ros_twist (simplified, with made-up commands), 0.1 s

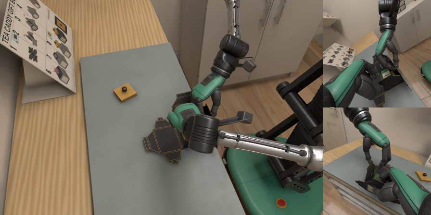R 466 11 86, -4 42 -90, 100 10 0, 0, tips 16 43 122, 21 55 125, 4 56 125, -13 55 122, -28 54 109. L 538 53 117, -9 -13 -99, -4 99 -13, 26, tips 15 -26 124, 21 -67 125, 4 -68 125, -12 -68 122, -28 -70 110. Base. Camera 712 455 742, -14 -62 -77, -97 25 -2

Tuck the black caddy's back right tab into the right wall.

right_twist: {linear: {x: 0.000, y: 0.000, z: 0.000}, angular: {x: 0.00, y: 0.00, z: 0.00}}
right_gripper: {position: 0.000}
right_thumb: {thumb_x: 0.000, thumb_y: 0.000, thumb_z: 0.000}
right_index: {index_x: 0.000, index_y: 0.000, index_z: 0.000}
right_middle: {middle_x: 0.000, middle_y: 0.000, middle_z: 0.000}
right_ring: {ring_x: 0.000, ring_y: 0.000, ring_z: 0.000}
right_little: {little_x: 0.000, little_y: 0.000, little_z: 0.000}
left_twist: {linear: {x: -0.015, y: 0.098, z: 0.115}, angular: {x: -0.13, y: 0.21, z: 0.83}}
left_gripper: {position: 0.026}
left_thumb: {thumb_x: 0.000, thumb_y: 0.000, thumb_z: 0.000}
left_index: {index_x: 0.000, index_y: 0.000, index_z: 0.000}
left_middle: {middle_x: 0.000, middle_y: 0.000, middle_z: 0.000}
left_ring: {ring_x: 0.000, ring_y: 0.000, ring_z: 0.000}
left_little: {little_x: 0.000, little_y: 0.000, little_z: 0.000}
cmd_vel: {linear: {x: 0.000, y: 0.000}, angular: {z: 0.00}}
